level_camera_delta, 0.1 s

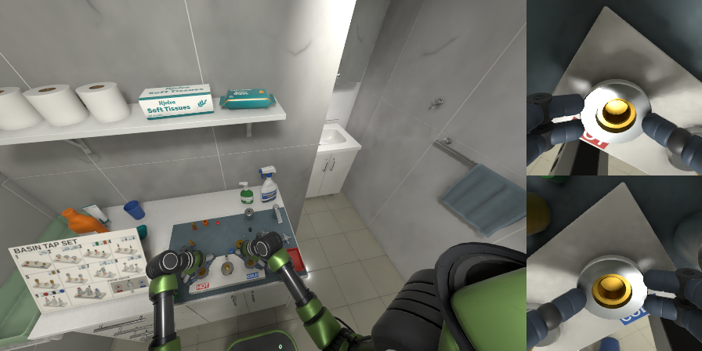R -54 817 301, -3 100 0, 95 3 -33, 44, tips 0 -30 129, 12 31 131, -12 31 131. L -263 816 260, 2 100 1, 75 -2 66, 44, tips 0 30 128, 12 -31 130, -12 -31 131. Base. Camera 1792, 0 69 73, 100 0 0

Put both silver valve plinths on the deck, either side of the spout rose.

R499508500500500500485t500508497i500493498m500493498 L500508500500500500485t500493498i500506498m500506498 B500500500
